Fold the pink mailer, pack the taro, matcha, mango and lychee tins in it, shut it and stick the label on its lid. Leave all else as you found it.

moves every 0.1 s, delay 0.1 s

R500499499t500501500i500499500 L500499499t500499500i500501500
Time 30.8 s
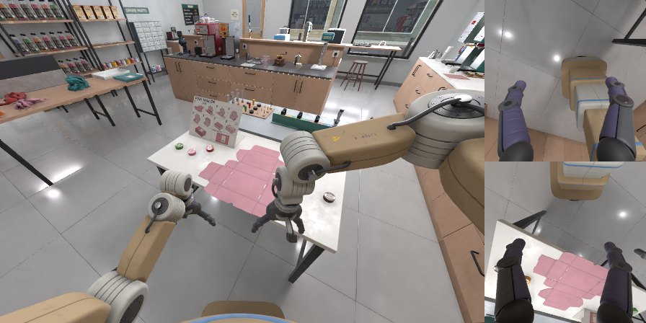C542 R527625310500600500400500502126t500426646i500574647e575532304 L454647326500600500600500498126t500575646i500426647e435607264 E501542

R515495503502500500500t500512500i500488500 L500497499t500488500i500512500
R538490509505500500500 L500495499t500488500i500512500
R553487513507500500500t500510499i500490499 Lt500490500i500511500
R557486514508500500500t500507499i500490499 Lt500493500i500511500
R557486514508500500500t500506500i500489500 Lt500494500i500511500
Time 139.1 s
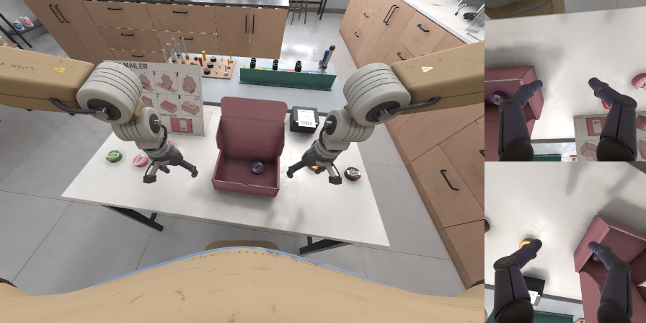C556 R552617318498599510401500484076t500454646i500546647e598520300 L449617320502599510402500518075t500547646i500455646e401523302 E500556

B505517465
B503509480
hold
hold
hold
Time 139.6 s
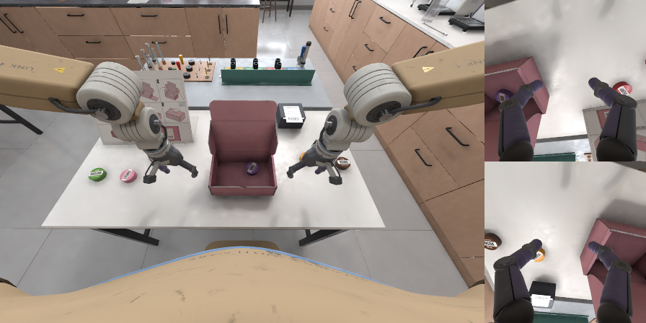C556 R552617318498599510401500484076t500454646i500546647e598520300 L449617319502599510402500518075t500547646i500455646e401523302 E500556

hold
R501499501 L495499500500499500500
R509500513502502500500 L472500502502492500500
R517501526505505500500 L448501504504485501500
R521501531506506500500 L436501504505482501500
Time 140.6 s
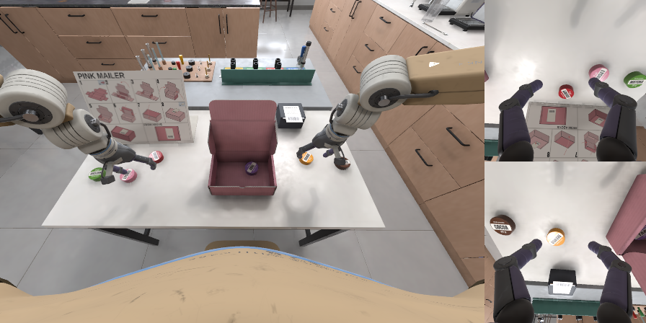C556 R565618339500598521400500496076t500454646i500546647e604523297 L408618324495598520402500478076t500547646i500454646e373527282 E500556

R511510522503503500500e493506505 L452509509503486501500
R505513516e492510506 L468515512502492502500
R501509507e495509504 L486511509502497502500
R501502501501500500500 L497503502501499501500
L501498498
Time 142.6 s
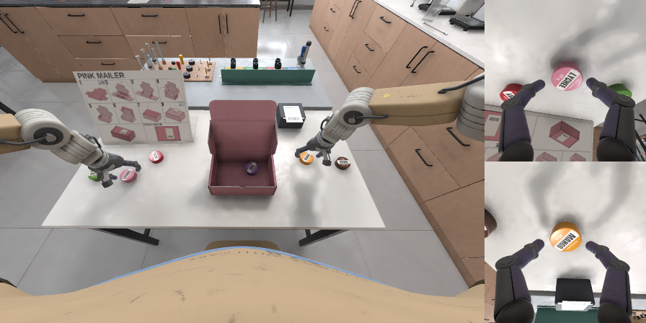C556 R570640352500597525400500500067t500458646i500541647e599539301 L386640332489597523409500458066t500542646i500459646e370539279 E500556

Rt500512500i500488500 Lt500488500i500512500
Rt500512500i500488500 L501499498t500488500i500512500
Rt500501499i500496499 Lt500499499i500504499
Rt500505498i500489497 Lt500495498i500511497
Rt500510497i500482495 Lt500491497i500518495
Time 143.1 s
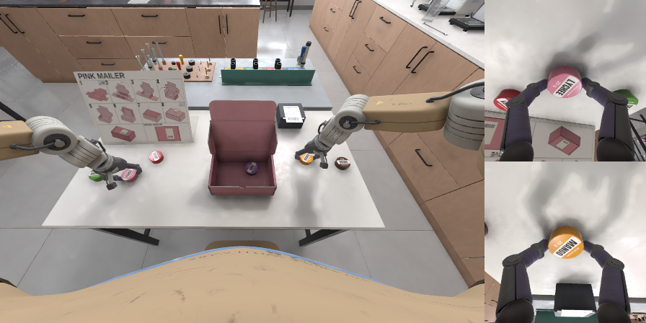C556 R570644353500597526400500500050t500467647i500534648e599543301 L386644333489597523409500458050t500533647i500466647e371541280 E500556

Lt500488498
Rt500513497i500483496 Lt500487498i500517496
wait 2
Rt500512498 Lt500488497
R501495498 L501494499
R501475497 L502474498
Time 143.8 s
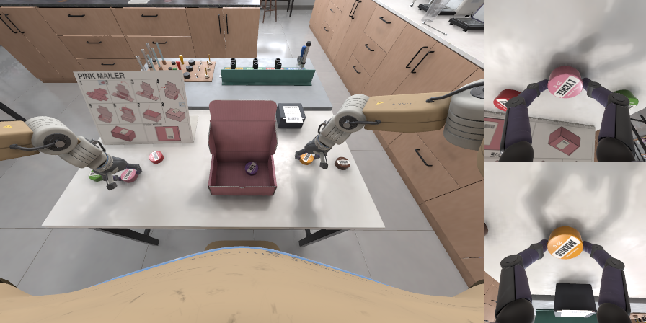C556 R570644353500597526400500500049t500467646i500532646e599543301 L386644333489597523409500458049t500533646i500468646e371541280 E500556

R501453495 L502452496
R500441494 L503441495
R500445494e505466495 L503445495
R501466496 L501466496
L500487498
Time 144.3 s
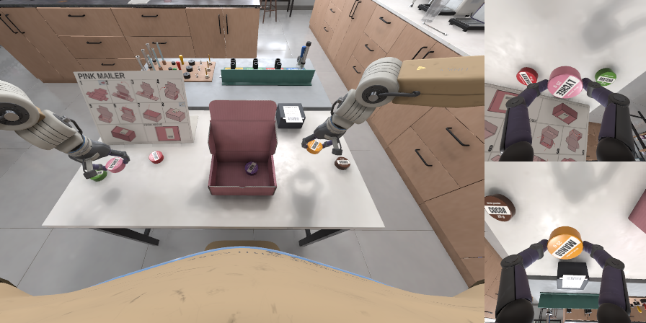C556 R570620351500596527400500500049t500467646i500532646e604529299 L387620332489596524409500458048t500533646i500468646e367532274 E500556

hold
L501498500
R497498496 L503498499500501500500
R482496480498500500500 L516497496499504500500
R466494464495500500500 L530497493498508500500
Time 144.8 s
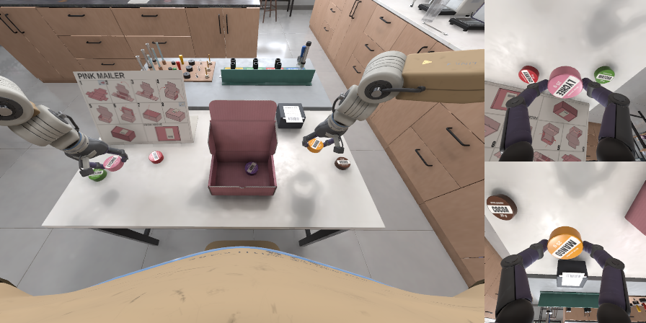C556 R569619349500597525400500500049t500467646i500532646e604527298 L388619331490597523409500459048t500533646i500468646e367531273 E500556

R459493457494501500500 L536497493498510500500
R457494456494501500500 L537497493497510499500
R458494456493500500500e471493510 L537497493497510499500
R458494458493501500500 L536497493497510499500
R454495468495505500500 L536496493497510499500
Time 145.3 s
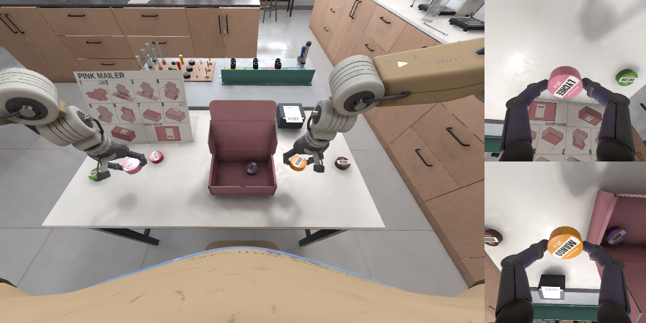C556 R546616327501599515400500501049t500467646i500532646e593524303 L407618328494598520403499477048t500533646i500468646e372530281 E500556

R450497480497509500500e448494508 L536497493498510500500e519494521
R445499495500513500500e440494505 L536497494498511500500e521494520
R444502505501516500500e439503501 L536497494497510499500e521496519
R449508507501516501500e446513498 L536497493497510499500
R460516506502513501500e456518496 L537497493497510499500
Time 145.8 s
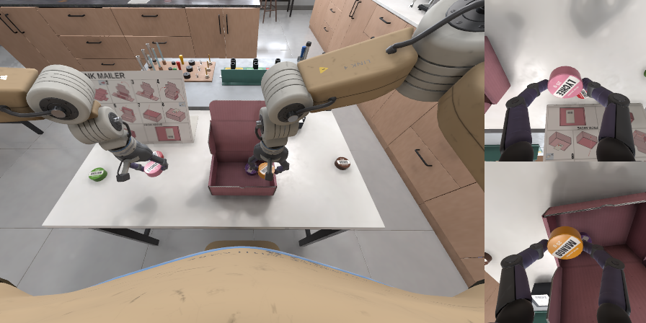C556 R517617322504599512403501523049t500467646i500532646e565522306 L427618324498599516400499496048t500533646i500468646e383527292 E500556

R480531505502507501500 L538496493497510499500
R495543504 L538496493497511500500
R503542502 L537497493498511500500
R504534500 L534498493498509499500
R502527499 L521498495498505499500
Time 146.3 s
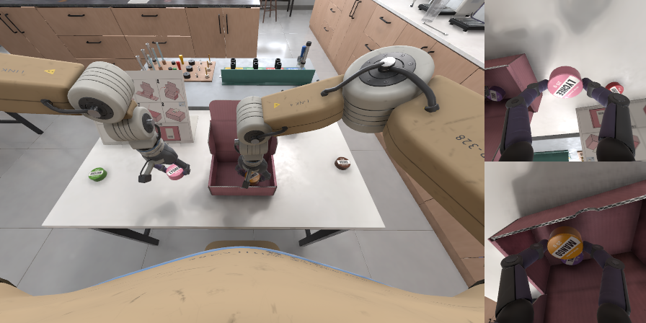C556 R509636324505599512405500532049t500467646i500532646e550536305 L446617320501599511401499516048t500533646i500468646e397526301 E500556

R501520499501500500500t500509498i500487497
R501511499t500503499i500496499 L501498499
Rt500499500i500501500
R502499499t500497500i500503500
Rt500495500i500504500
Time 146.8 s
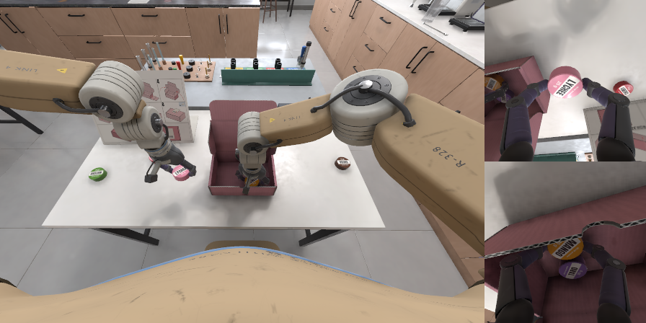C556 R510643324505599513405500532052t500465646i500534646e549543305 L450617320502599510402500518048t500533646i500468646e401526303 E500556

R501499499t500494500i500506500
Rt500496500
Ri500503500
Ri500501500
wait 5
L500498498
hold
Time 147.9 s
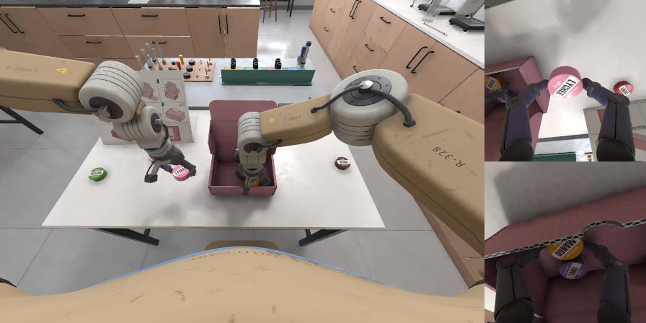C556 R510643325505599513405500532064t500460646i500540646e549543305 L450617320502599510402500518048t500533646i500468646e401526303 E500556

hold
hold
R501476498500496500500
R501453497500491500500t500494500i500506500
R503442498500481500500
